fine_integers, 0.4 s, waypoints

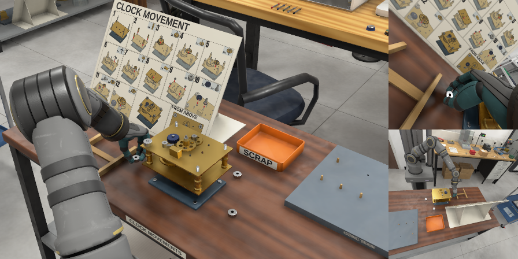R 435 357 25, 0 0 -100, 99 -13 0, 10, tips 14 28 104, 20 51 106, 5 50 105. Base. Camera -143 -296 702, 63 52 -57, 63 -78 -1
43509,35706,2483,23665,20661,-40,995,1364,2798,10438,1993,5128,10550,492,4977,10496,0,0,0

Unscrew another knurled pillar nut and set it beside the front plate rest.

43515,35698,1327,23703,20562,-71,0,1456,4047,10050,1865,4403,10355,491,4542,10332,-8,-5,0
